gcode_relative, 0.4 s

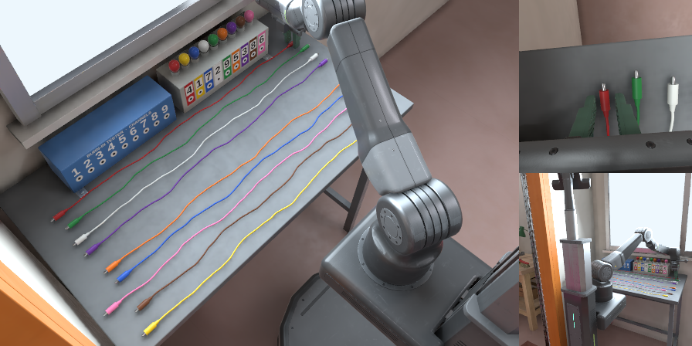R 698 -355 818, 0 -13 -99, -100 0 0, 24. Base. Camera -32 518 1847, 38 -38 -84, -71 -71 0

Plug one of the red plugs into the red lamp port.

G91 G1 X-0.6 Y0.5 Z-4.4 A0.0 B-0.1 C0.5 S0.0
